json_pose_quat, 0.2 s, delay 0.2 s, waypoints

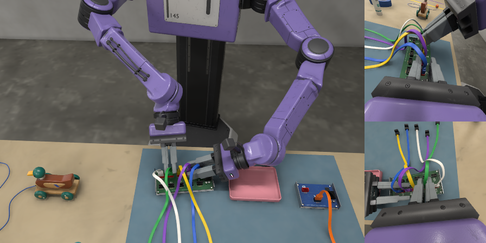R 670 65 855, 61 21 -76, 32 -95 0, 10. L 644 122 829, 23 -88 -41, -97 -25 1, 23. Camera 1124 213 1531, -67 -17 -72, -24 97 -1
{"right": {"position": [0.670, 0.065, 0.855], "rotation": [0.057, -0.926, -0.154, -0.341], "gripper": 0.010}, "left": {"position": [0.644, 0.122, 0.829], "rotation": [0.335, 0.667, -0.511, 0.427], "gripper": 0.023}}

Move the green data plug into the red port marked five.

{"right": {"position": [0.673, 0.066, 0.851], "rotation": [0.057, -0.927, -0.154, -0.338], "gripper": 0.017}, "left": {"position": [0.645, 0.123, 0.813], "rotation": [0.338, 0.673, -0.509, 0.417]}}
